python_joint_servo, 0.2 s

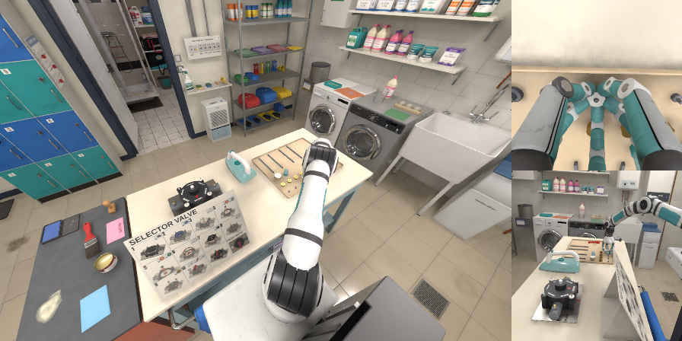R joints 55 69 55 0 56 -92, 465 -570 18, -1 1 -100, 79 61 -1, 18, tips 0 -17 146, 15 -5 146, 9 14 146, -10 15 146, -17 -5 146. Torso joints 767. Base. Head -33 44. Camera 10 138 856, 59 -39 -70, -55 -83 0
arm.servo_j([0.951, 1.199, 0.967, -0.006, 0.985, -1.607])
arm.gripper.move(0.018)
arm.move_thumb(0.000, -0.017, 0.146)
arm.move_index(0.015, -0.005, 0.146)
arm.move_middle(0.009, 0.014, 0.146)
arm.move_ring(-0.010, 0.015, 0.146)
arm.move_little(-0.017, -0.005, 0.146)
torso.move(0.767)
base.move(0.000, 0.000, 0.000)
head.move(-0.584, 0.776)

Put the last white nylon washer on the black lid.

arm.servo_j([0.951, 1.199, 0.966, -0.006, 0.986, -1.607])
arm.gripper.move(0.003)
arm.move_thumb(0.000, -0.006, 0.141)
arm.move_index(0.001, 0.000, 0.138)
arm.move_middle(0.001, 0.001, 0.138)
arm.move_ring(-0.002, 0.001, 0.138)
arm.move_little(-0.002, 0.000, 0.138)
